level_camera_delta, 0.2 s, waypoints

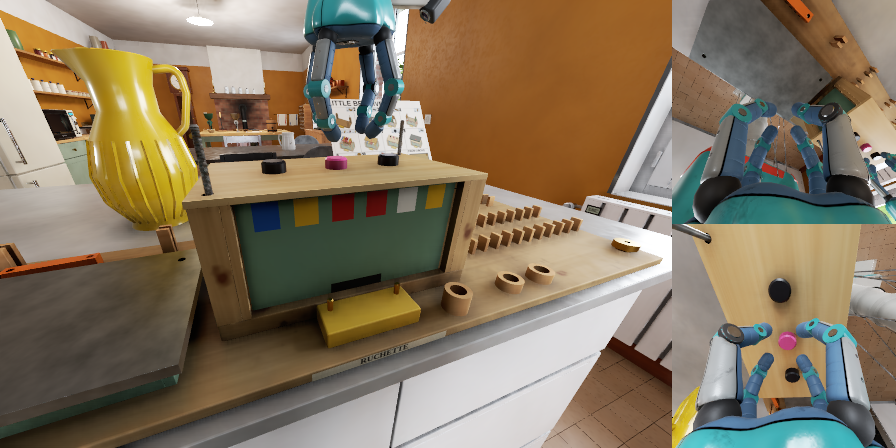R 15 10 291, 4 100 7, -56 8 -83, 43, tips 0 -26 123, 27 0 123, 0 30 123, -27 0 123. L -273 -39 169, 8 100 4, -27 -2 96, 27, tips 0 21 123, 20 0 123, 0 -20 123, -20 0 123. Base. Head -17 24. Camera 208, 0 41 91, 100 0 0

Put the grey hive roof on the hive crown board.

R596475526496447498496t500500500i500500500m500497500r500500500 L457535481496437465500i500500500m500500500r500500500 B500500501 E501500
